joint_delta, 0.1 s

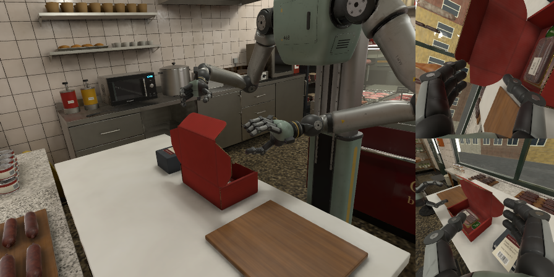R joints -3 29 15 117 -69 1 124, 509 -173 1151, 52 81 -28, 85 -52 7, 69, tips 0 -44 145, 23 42 146, 0 42 146, -23 42 146. L joints -5 41 -70 117 65 -5 34, 450 150 1054, 99 -13 -5, -9 -30 -95, 69, tips 0 44 145, 23 -42 147, 0 -42 147, -23 -43 147. Torso joints 923. Base. Camera 885 822 1354, -37 -87 -33, -91 41 -8

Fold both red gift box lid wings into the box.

R503532466462524505487501t500500500i500500500m500500500r500500500 L492583520580448407653501t500500500i500499500m500500500r500500500 B500500500
